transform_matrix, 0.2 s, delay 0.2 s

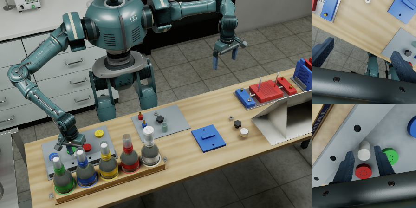R 435 -346 854, 0 0 -100, -55 -83 0, 39. L 371 420 1119, 1 0 -100, 29 -96 1, 110. Base. Camera 1576 -302 2169, -69 22 -69, 33 94 -3
right matrix: 0.832 -0.555 0.001 0.435 -0.555 -0.832 0.004 -0.346 -0.001 -0.003 -1.000 0.854; gripper: 0.039
left matrix: 0.956 0.292 0.009 0.371 0.292 -0.956 -0.004 0.420 0.007 0.006 -1.000 1.119; gripper: 0.110
base: 0.000 0.000 0.000

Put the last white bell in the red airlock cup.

right matrix: 0.832 -0.554 0.001 0.435 -0.554 -0.832 0.003 -0.346 -0.001 -0.003 -1.000 0.853; gripper: 0.021
